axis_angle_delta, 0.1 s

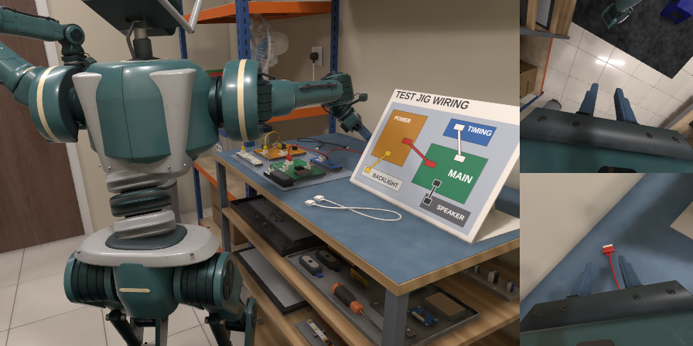R 558 -589 65, -8 -70 -71, -99 12 -1, 43. L 315 326 242, -1 0 -100, -71 70 1, 30. Base. Camera -809 -331 424, 94 10 -33, 9 -99 -4

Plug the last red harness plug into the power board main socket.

right position: -0.1 -0.2 -0.2; rotation: 0.97 0.18 0.17 0.3
